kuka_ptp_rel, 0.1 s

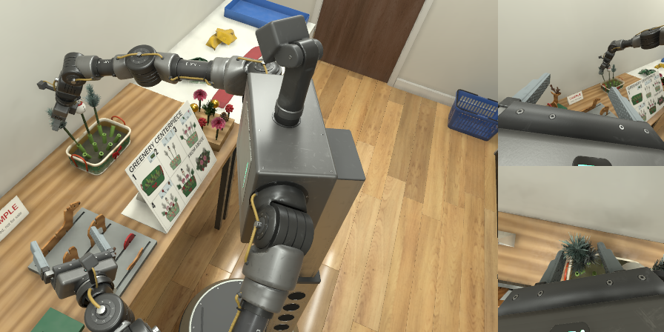R joints 80 23 -107 24 -51 7 -81, 757 -453 207, 38 -10 -92, -4 -99 9, 60. L joints 22 47 8 127 -56 5 -121, 513 246 513, 57 -82 -7, -79 -53 -30, 110. Torso joints 927. Base. Camera 262 736 1295, -13 -68 -72, -99 5 14

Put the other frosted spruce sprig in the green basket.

R: PTP_REL {A1 -0.15, A2 0.36, A3 0.26, A4 0.73, A5 0.12, A6 -0.51, A7 0.14}
R: GRIP(53.8)
L: PTP_REL {A1 -0.05, A2 0.01, A3 0.03, A4 -0.13, A5 0.01, A6 0.11, A7 -0.10}
